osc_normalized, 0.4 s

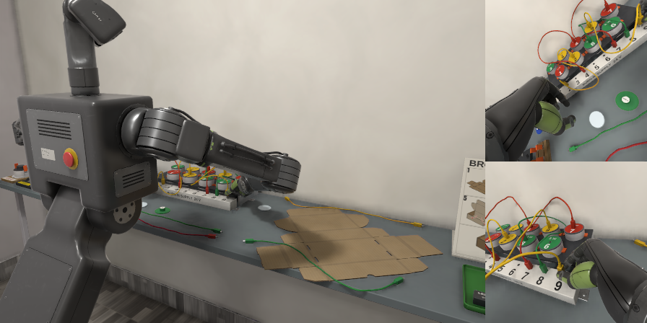R 582 -34 858, 3 76 -65, 99 5 10, 0, tips 20 40 125, 16 60 126, 7 45 63, -10 43 56, -22 42 51. L 409 265 971, 1 9 -100, -100 -1 -1, 9, tips 15 -30 124, 15 -64 125, 6 -44 74, -10 -40 66, -21 -39 60. Base. Camera -524 -746 1339, 83 49 -26, 51 -86 0

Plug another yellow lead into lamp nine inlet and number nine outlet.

[0.001, 0.003, -0.024, -0.002, -0.017, 0.017, 1.00, -0.009, 0.001, 0.000, 0.000, 0.000, 0.000, 0.000, 0.000, 0.000, 0.000, 0.000, 0.000, 0.000, 0.000, 0.000, 0.003, -0.001, -0.001, 0.000, 0.000, 0.000, 0.81, 0.000, 0.000, 0.000, 0.000, 0.000, 0.000, 0.000, 0.000, 0.000, 0.000, 0.000, 0.000, 0.000, 0.000, 0.000, 0.000, 0.000, 0.000]
